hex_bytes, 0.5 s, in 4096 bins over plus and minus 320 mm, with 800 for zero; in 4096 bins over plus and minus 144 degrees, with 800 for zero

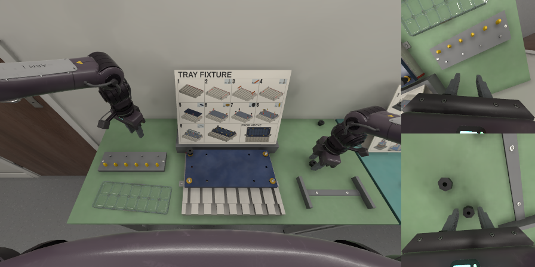R 486 648 312, 0 100 0, -26 0 -97, 44. L -259 535 391, 0 100 -1, -87 0 50, 38. Base. Head 0 54. Camera 671, 0 81 58, 100 0 0

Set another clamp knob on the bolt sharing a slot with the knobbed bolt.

8008088028047FE800FFF8027FF7FF800800800A86800800800800800
